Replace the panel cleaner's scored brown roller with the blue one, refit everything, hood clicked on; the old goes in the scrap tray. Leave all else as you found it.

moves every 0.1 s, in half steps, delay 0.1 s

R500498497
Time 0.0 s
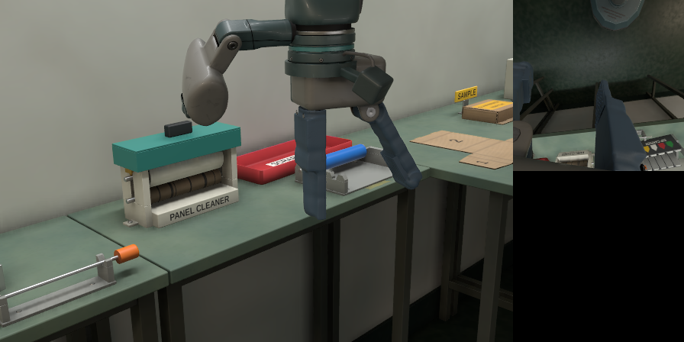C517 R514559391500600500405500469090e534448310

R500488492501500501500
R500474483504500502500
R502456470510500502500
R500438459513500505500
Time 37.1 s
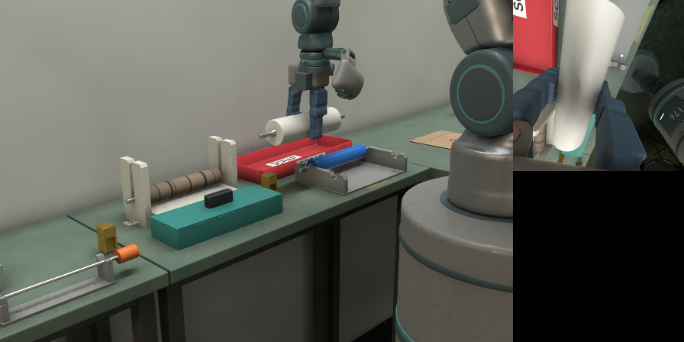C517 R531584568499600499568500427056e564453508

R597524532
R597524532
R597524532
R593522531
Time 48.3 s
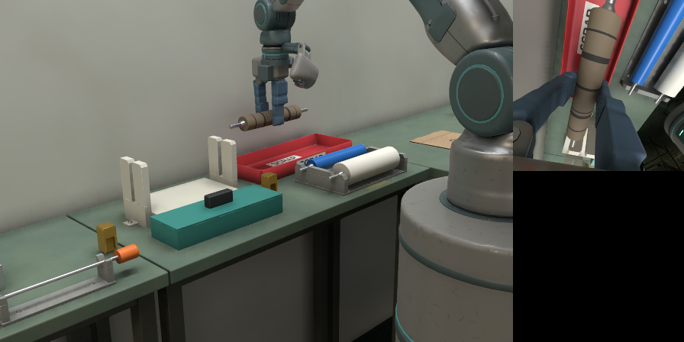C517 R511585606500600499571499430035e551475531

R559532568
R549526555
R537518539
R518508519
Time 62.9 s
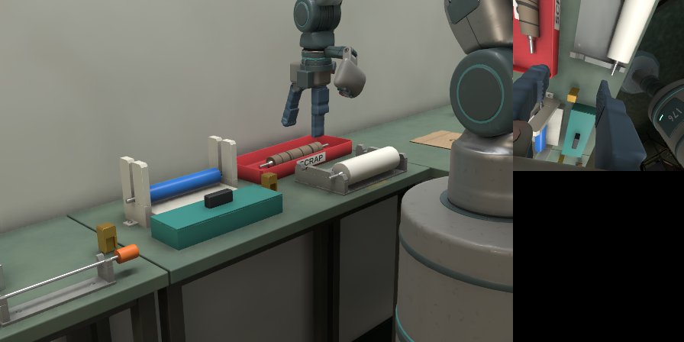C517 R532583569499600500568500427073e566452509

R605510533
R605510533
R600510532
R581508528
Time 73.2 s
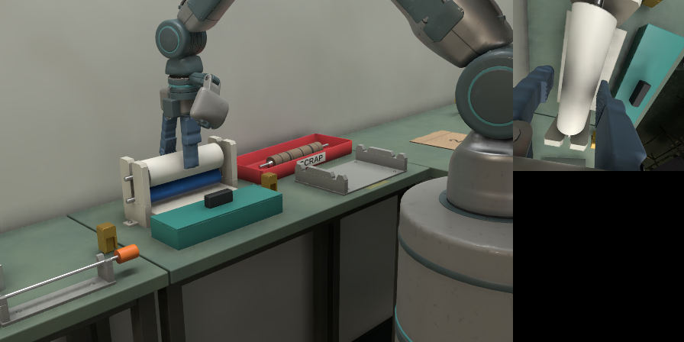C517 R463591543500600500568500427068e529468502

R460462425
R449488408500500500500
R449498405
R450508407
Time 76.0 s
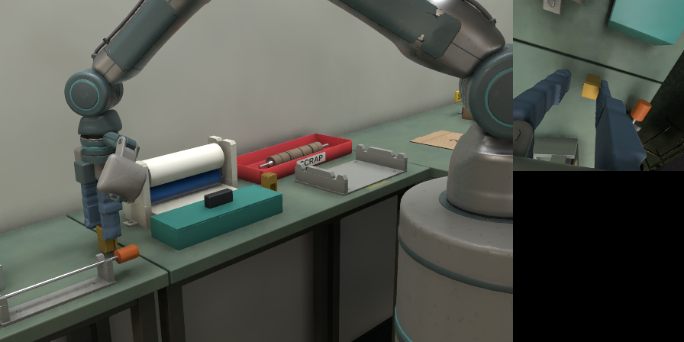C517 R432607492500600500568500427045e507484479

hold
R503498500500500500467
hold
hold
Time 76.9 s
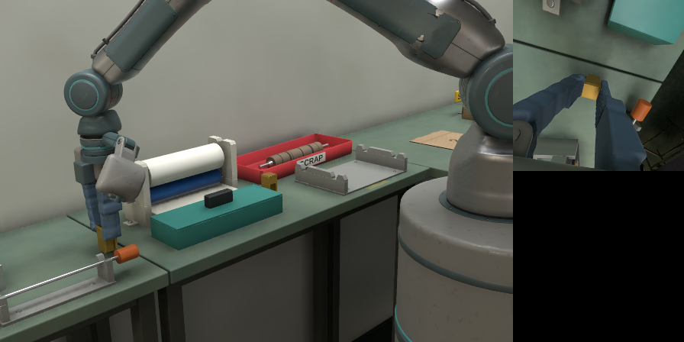C517 R432607492501600500567500426023e507484479

R506436521
R510426540
R514422556
R515426563500498500500
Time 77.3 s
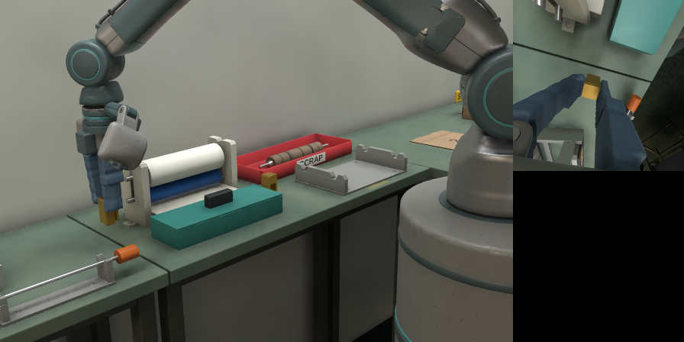C517 R433594498500600500567500426023e511478480

R515430565
R515432565
R517432567
R518434568
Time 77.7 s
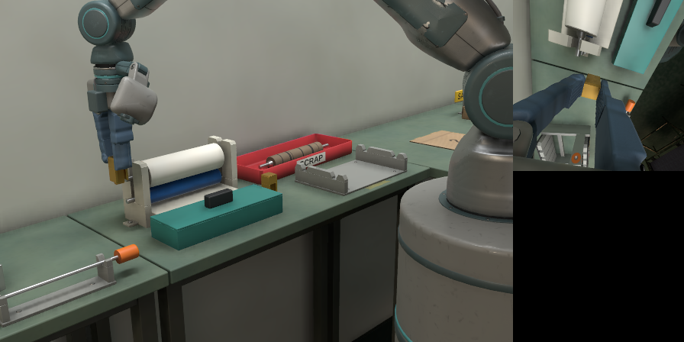C517 R436579512500600500568500427023e517473486

R517446570
R514464564
R510494540
R507518516
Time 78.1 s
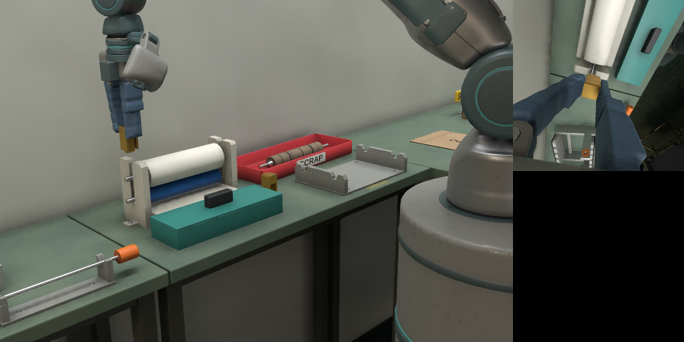C517 R439570527500600500568500427023e521471492

R504520502
hold
hold
hold
hold
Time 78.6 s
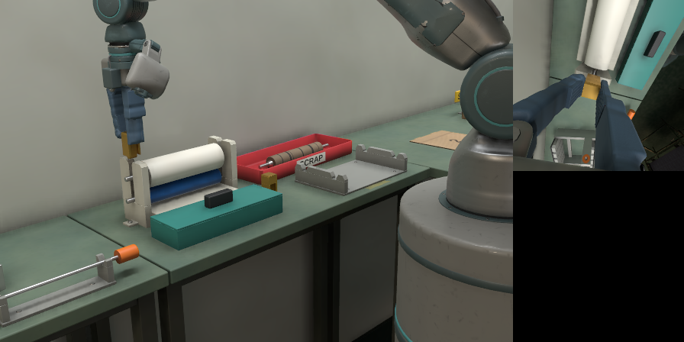C517 R439574527501600500568500427023e520472493

hold
R503500500
R503504500
R503508500
R503506500
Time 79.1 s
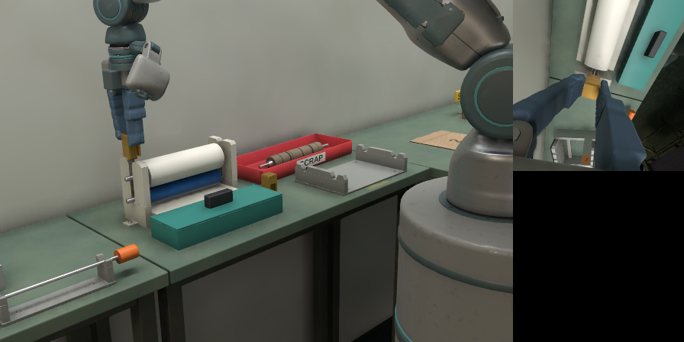C517 R439575527501600500568500427023e520473493

R503506500
R503506500
R503506500
R504506499
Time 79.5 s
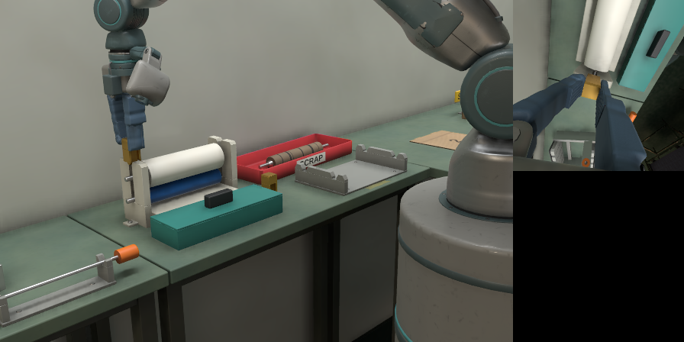C517 R439577528501600500568500427023e519473493

R504508499
R503508500
R503506500
R503506500
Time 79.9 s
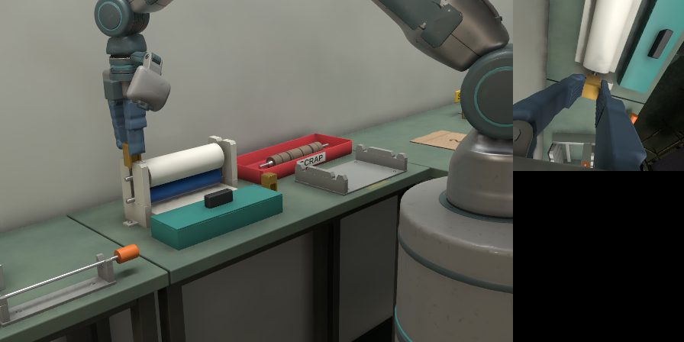C517 R439579528501600500568500427023e519474494

R503508500
R503506500
R503506500
R503506500
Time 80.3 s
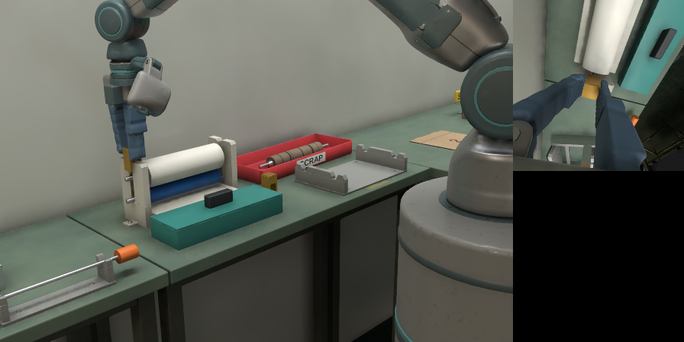C517 R439581528501600500568500427023e518475494

R503506500
R503506500
R503496500
hold
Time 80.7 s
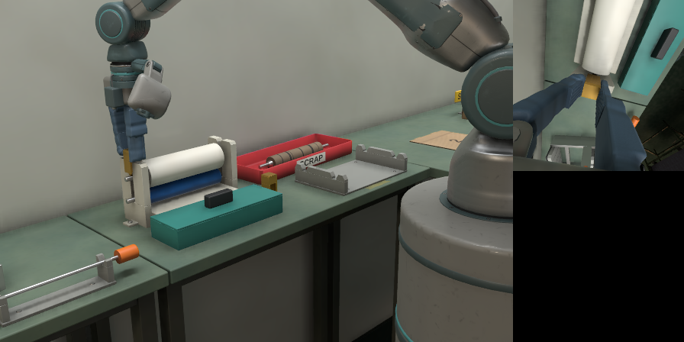C517 R439582527500600501568500427023e518475494

hold
hold
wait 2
R503496500500500503522
hold
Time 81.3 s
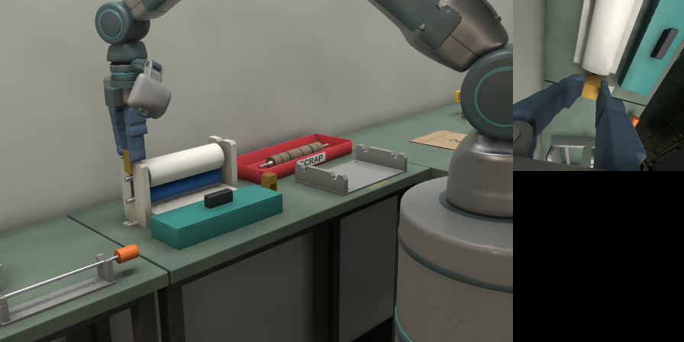C517 R439582528501600500568500427023e518475494

R503494500500500500500
R504492499
R504476496
R511456497
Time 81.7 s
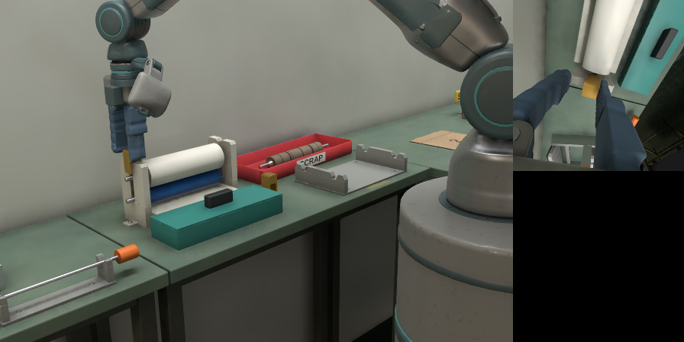C517 R439581527500600500568500427045e518475494

R538446511
R566452529
R587474542
R595494545
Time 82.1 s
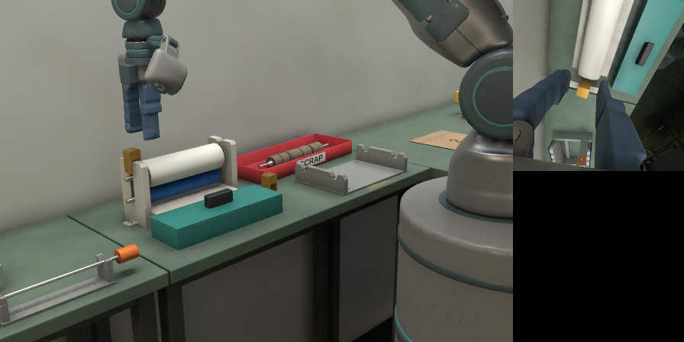C517 R448572531500600500568500427045e525468494

R599506547
R601508548
R601508548
R601506548
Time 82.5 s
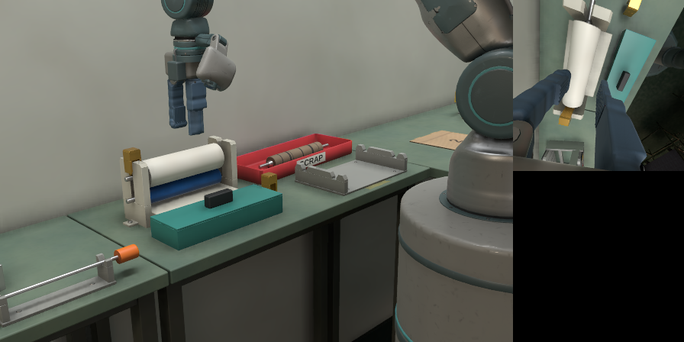C517 R469573542500600500568500427045e537460497

R599508547
R599510547
R596520546501498499500
R591536543
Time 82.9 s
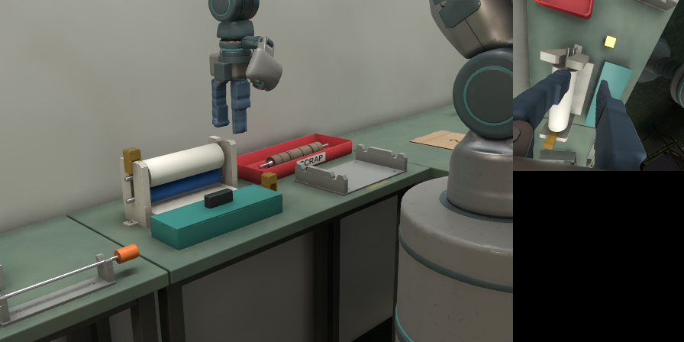C517 R490576552499600500568500427045e547455500

R575560536
R556576527
R534574515
R517556506
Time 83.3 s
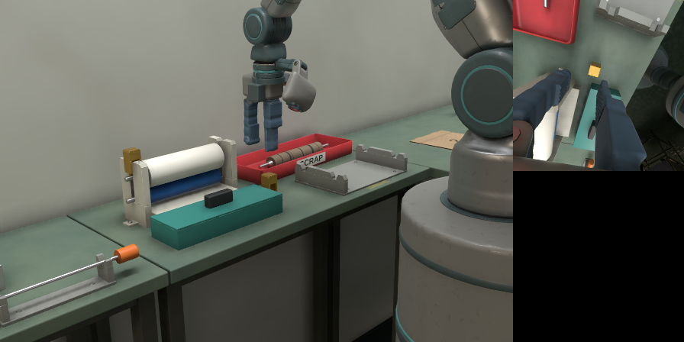C517 R504587559500600500569500427045e551457507

R508528500
hold
hold
hold
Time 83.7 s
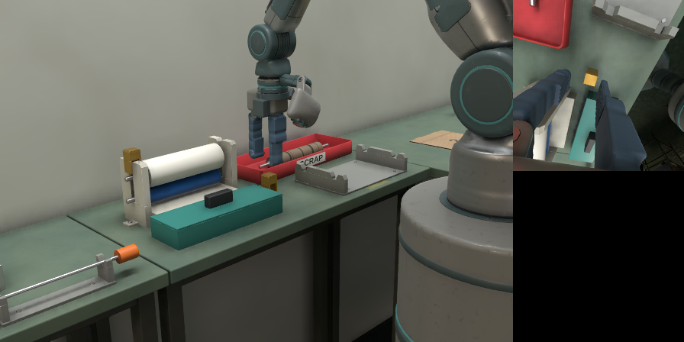C517 R506595560500600500569500427045e549460511

R499498499
hold
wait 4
R500498497
hold
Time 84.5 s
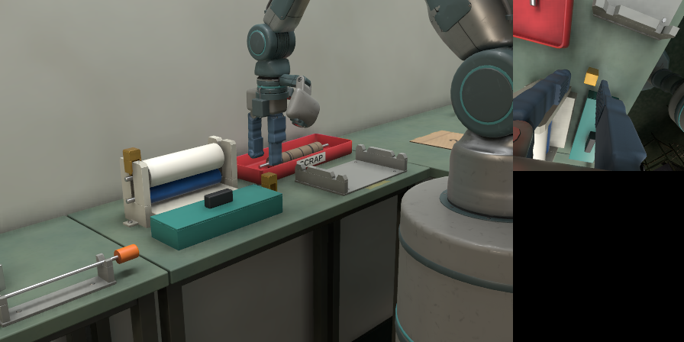C517 R506595560500600500569500427045e549460511

hold
hold
R501516499
R501536499
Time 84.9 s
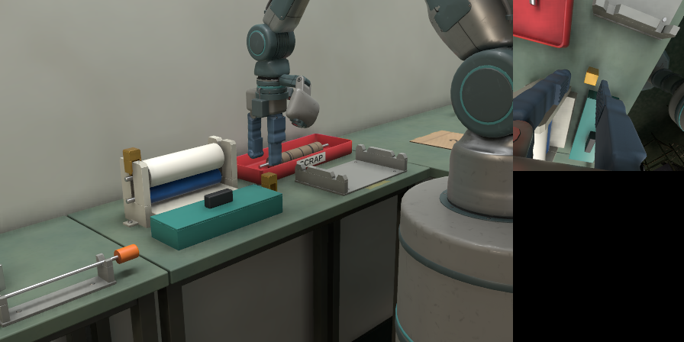C517 R506596559500600500569500427045e549460511

R501544501
R501540501
R500530500
R499518501
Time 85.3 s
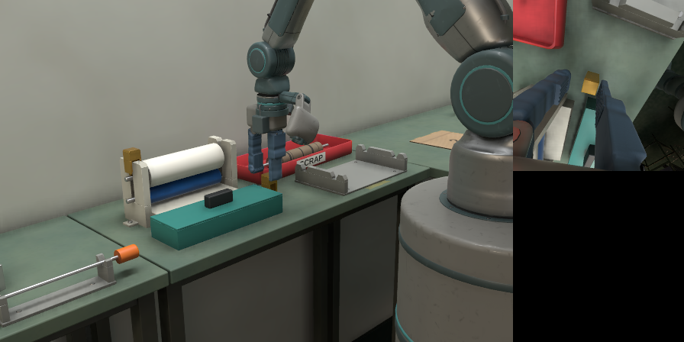C517 R506605560500600500569500427045e545465515

R499508501
hold
hold
hold
hold
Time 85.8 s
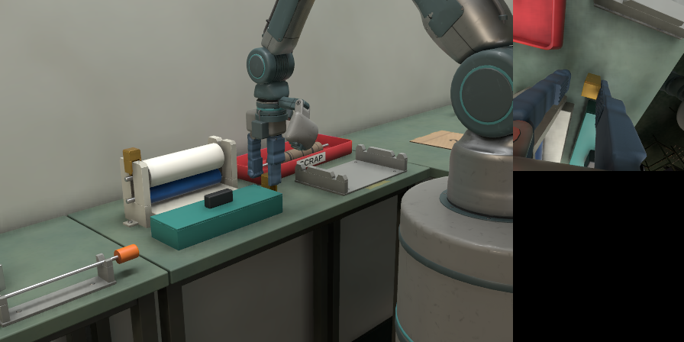C517 R505607560500600500569500427045e544467516

R501498499500502500466
hold
R501498499500500500500
hold
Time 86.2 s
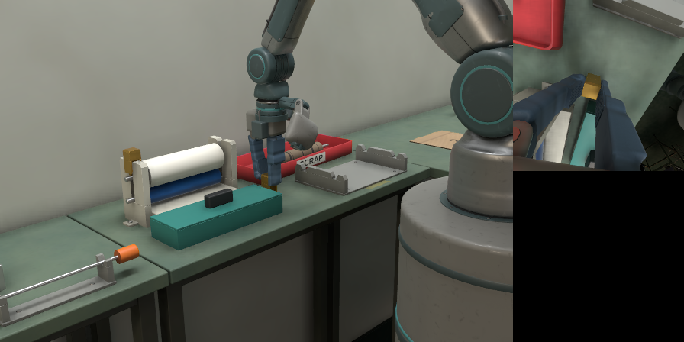C517 R505607560500600500568500427023e544467516

hold
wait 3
R499476499
R496450498
R486424500
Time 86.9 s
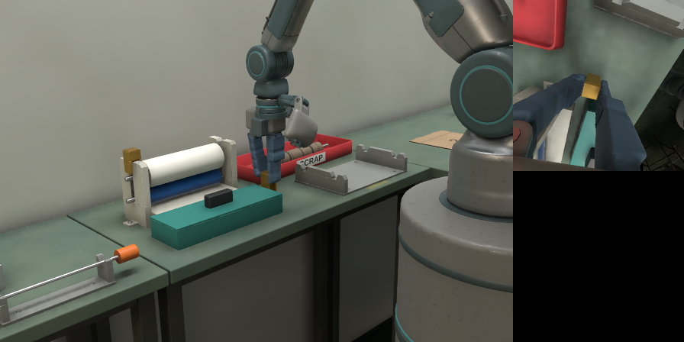C517 R505604560500600500568500427023e544466516

R476408504
R464402506
R457404507
R450408509
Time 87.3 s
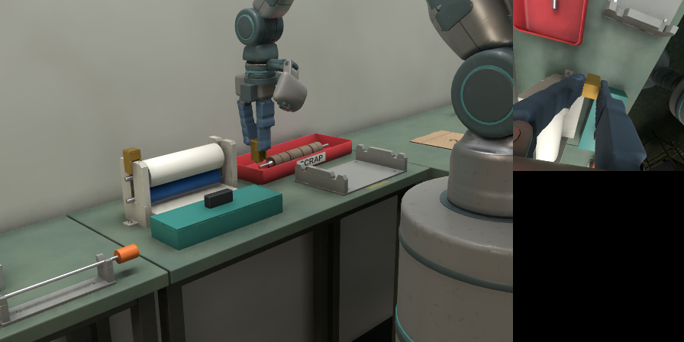C517 R500588561500600500568500427023e548459509

R443416510
R432436512
R426464512
R446500510
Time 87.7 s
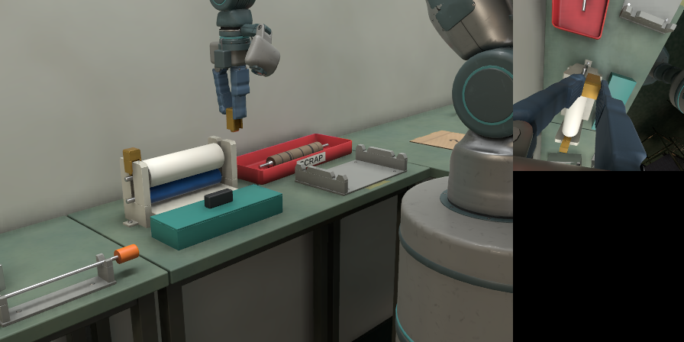C517 R485570564501600500568500427023e546459506

R474524505
R496520501
hold
hold
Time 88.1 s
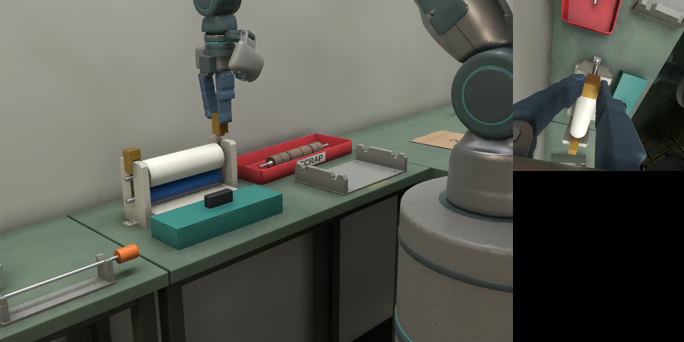C517 R480573565500600500568500427023e541463508

hold
R501498499
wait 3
R504500499
R504506499
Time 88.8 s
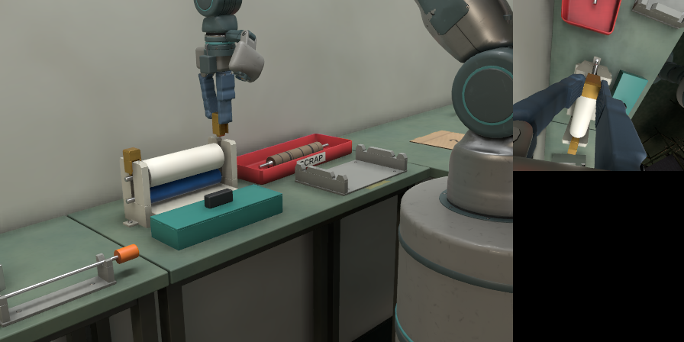C517 R480573565500600500568500427023e541463508

R501508499
R501508499
R501506499
R501506499
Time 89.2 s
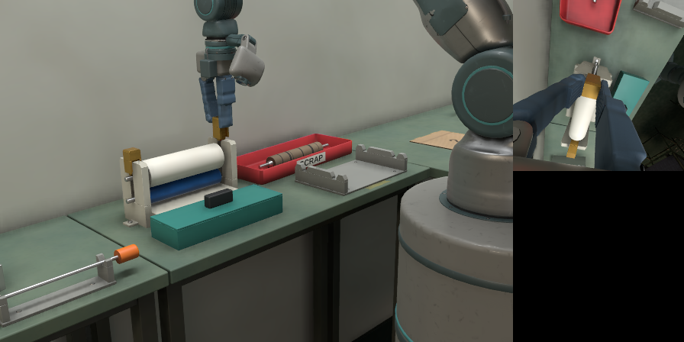C517 R480576565500600500568500427023e541464509

R501506499
R501506499
R503506500
R503508497
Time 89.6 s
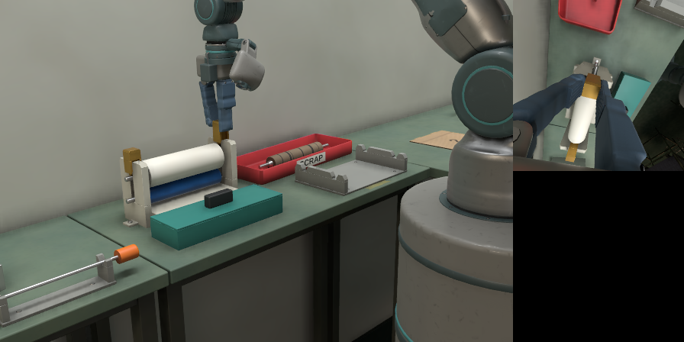C517 R480578565500600500568500427023e540464509

R503508497
R501506499
R501506499
R501508499
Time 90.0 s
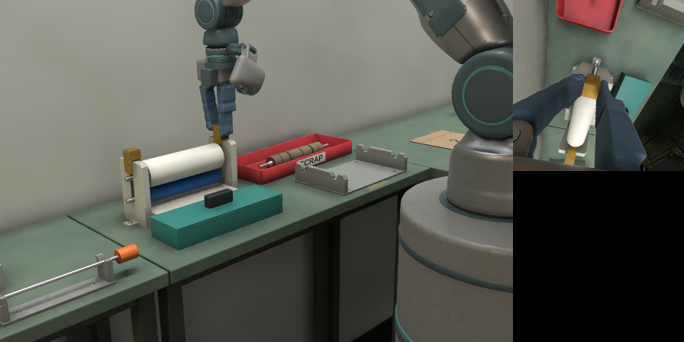C517 R480580565500600500568500427023e540465510

R501508499
R501508499
R501506499
R501506499
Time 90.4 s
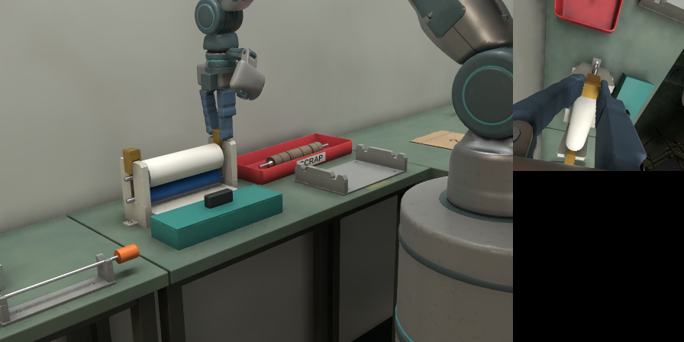C517 R480582565500600500568500427023e539466511

hold
R501498499
hold
hold
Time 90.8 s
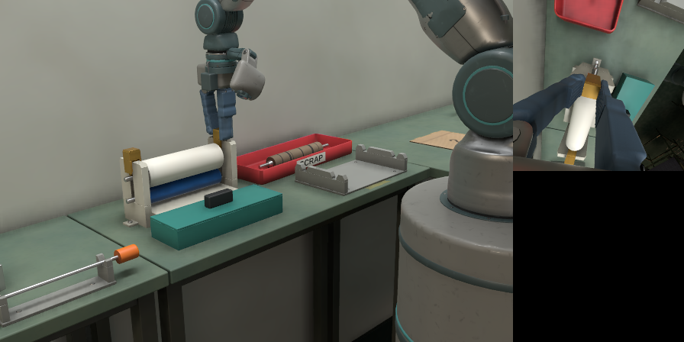C517 R480582565500600500568500427023e539466511

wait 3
R501496499500500500522
hold
hold
R503490497
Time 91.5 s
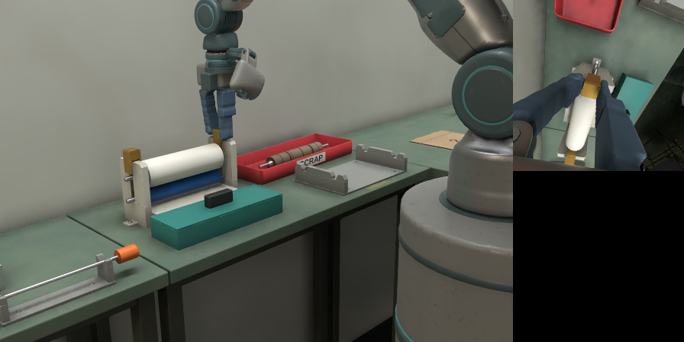C517 R480582565500600500568500427026e539466511

R504474496
R506460489
R507458463
R505468435
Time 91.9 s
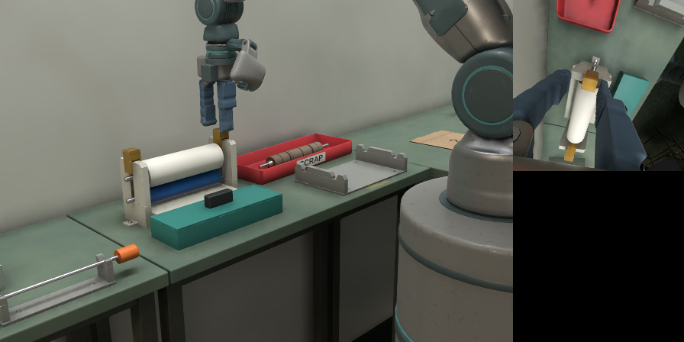C517 R480577564500600500568500427045e541464509

R502494412
R501522402
R501540402
R503544404
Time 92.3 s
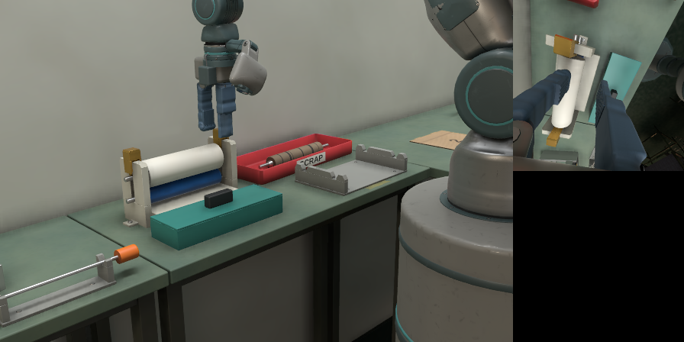C517 R481578545500600501568500427045e543457499

R504546405
R502542410
R502534426
R504526446
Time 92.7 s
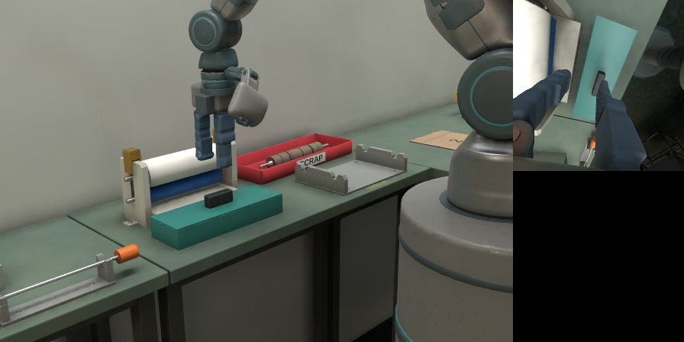C517 R481587527500600501568500427045e541456492

R504512472
R503502492
hold
hold
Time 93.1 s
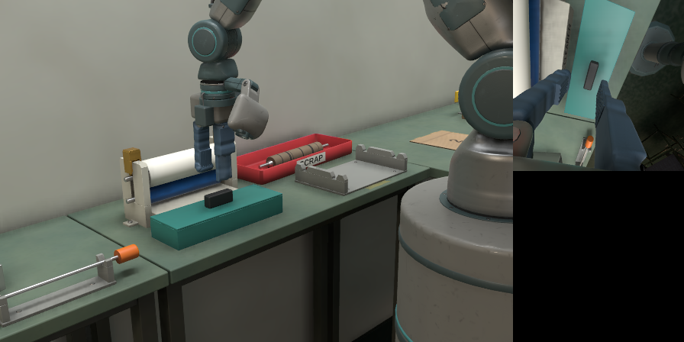C517 R481590520500600501568500427045e539456490

hold
hold
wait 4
R501518504500502500497
R500540508
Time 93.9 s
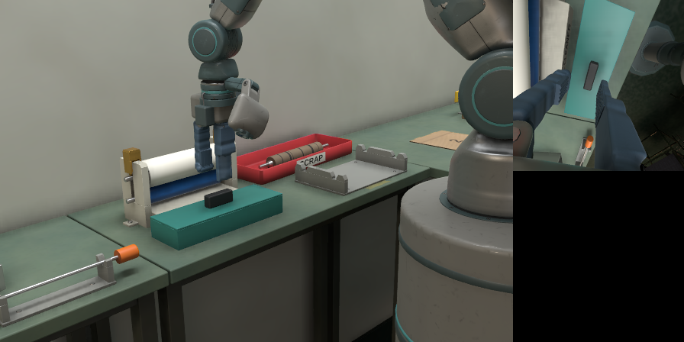C517 R481591520500600500568500427045e539456490

R501554507
R501550504
R500538503
R500522503
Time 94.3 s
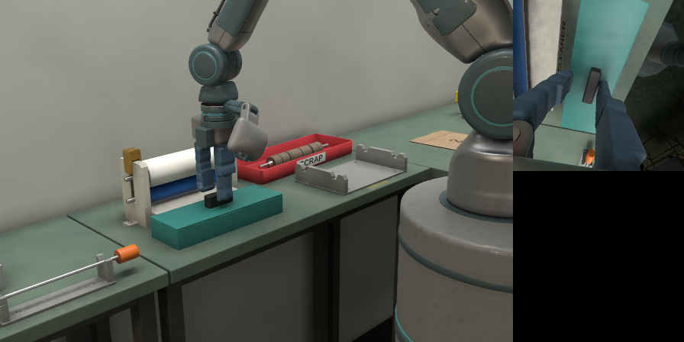C517 R481602522501600500568499426042e533461494

R500508503
hold
hold
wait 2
R503498500499500501466
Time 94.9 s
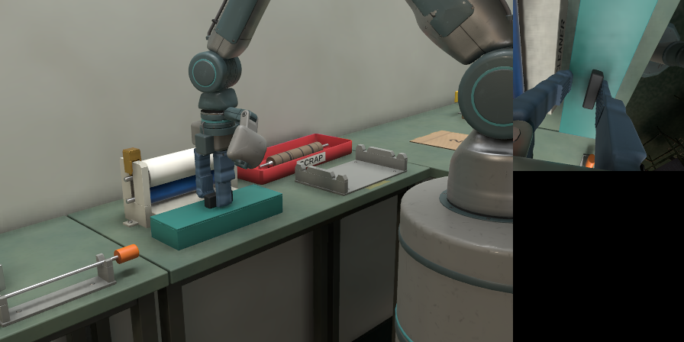C517 R480604522500600500568500426042e531463495

hold
hold
hold
hold
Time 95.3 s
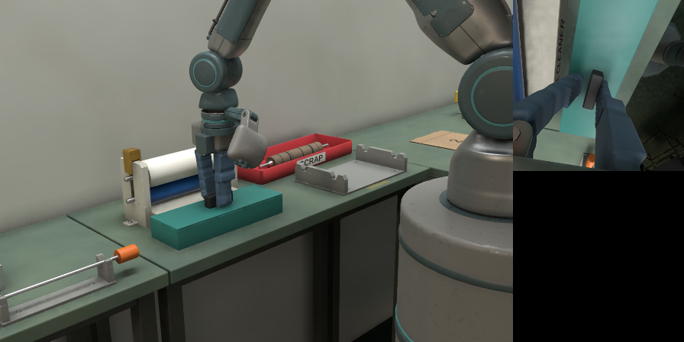C517 R480604522500600499568500426017e531463495

hold
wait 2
R501476499
R501450501
R497424508
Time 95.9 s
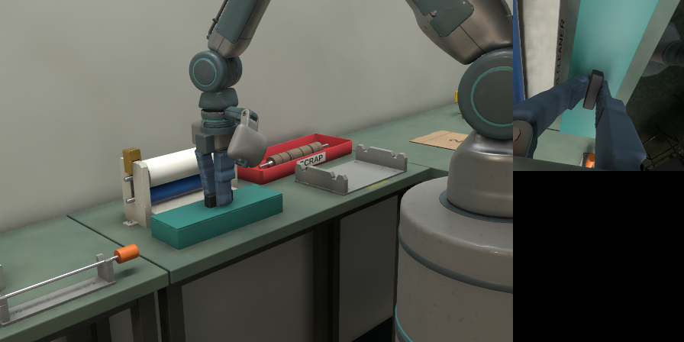C517 R480603522500600499568499426017e532463495

R488408517
R482400522
R479402528
R476404533
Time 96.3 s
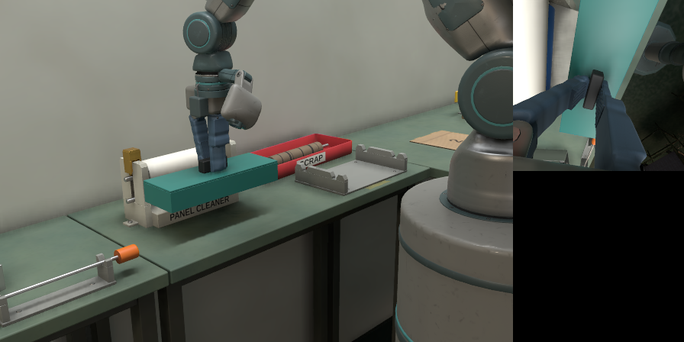C517 R477585525500600499568500426017e540456491

R472408537
R462422547
R452440560
R446462568
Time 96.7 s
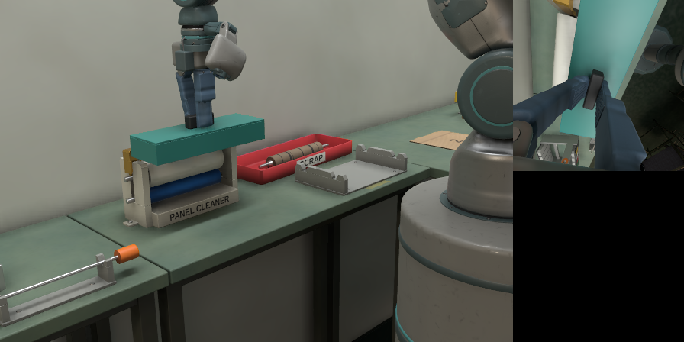C517 R470566534500600499568499426017e542455492

R449480565
R466506543
R485524519
R498520504
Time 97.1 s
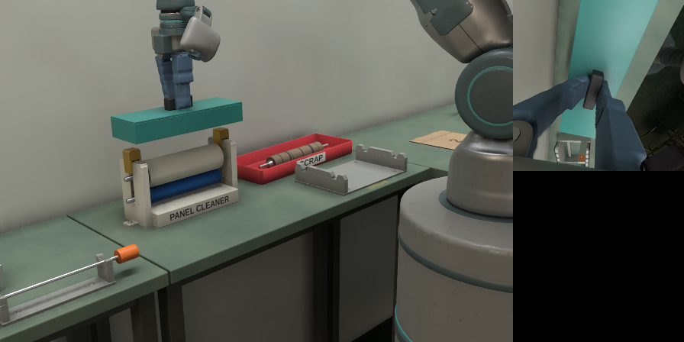C517 R460562547501600499568499426017e535463499

hold
hold
hold
hold
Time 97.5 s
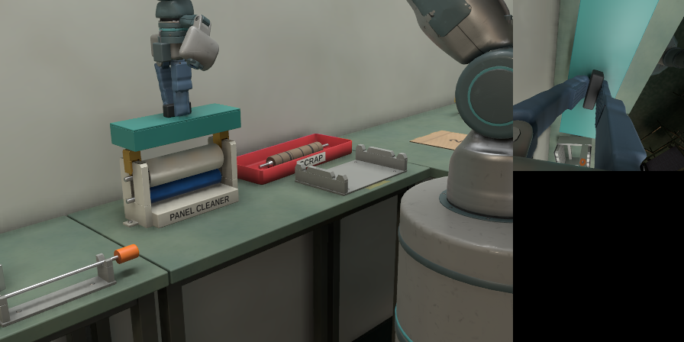C517 R459565547500600500568500426017e534464500

R501500499
R501504499
R501506499501498501500
R503508500
R503506500
